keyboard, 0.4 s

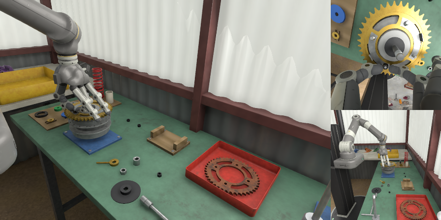R -314 363 713, 0 100 -1, 93 0 -36, 13, tips 0 -20 158, 30 120 161, 0 17 160, -30 121 160. Base. Camera 1243, 2 44 90, 100 -5 0

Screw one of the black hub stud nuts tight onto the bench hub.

> d1 w1 q36 x1 index 0 2 -1 ring 0 3 -1
